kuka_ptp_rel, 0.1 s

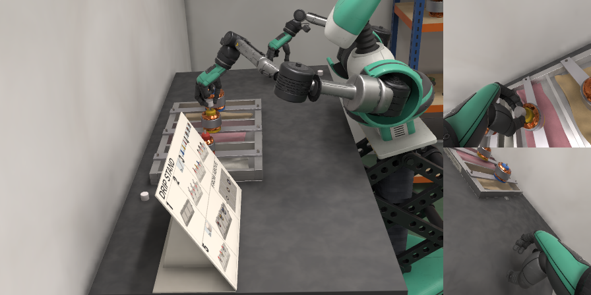R joints 120 129 -89 112 106 -74 -35, 319 -547 85, 2 -2 -100, 95 30 1, 42, tips 15 18 124, 23 76 126, 6 76 125, -10 40 66, -21 39 60. L joints 122 14 -91 82 72 -87 79, 606 -30 156, -3 -2 -100, -98 -18 3, 16, tips 16 -31 124, 23 -62 125, 6 -62 125, -10 -43 56, -22 -42 51. Torso joints 147. Base. Camera 539 1632 845, 2 -89 -46, -100 1 -7

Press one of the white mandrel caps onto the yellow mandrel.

R: GRIP(42.4)
L: GRIP(0.8)
